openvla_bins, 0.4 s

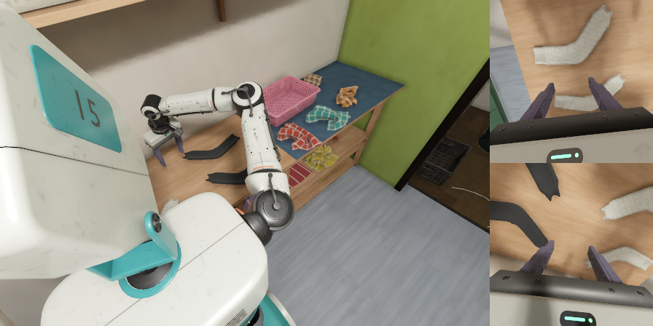R -296 -27 891, -5 56 82, -65 61 -46, 80. L -485 131 775, 6 63 78, 79 -50 35, 80. Base. Camera 773, -9 -66 -75

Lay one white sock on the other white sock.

78 148 145 133 113 122 127 101 143 149 130 126 130 128 128 128 128
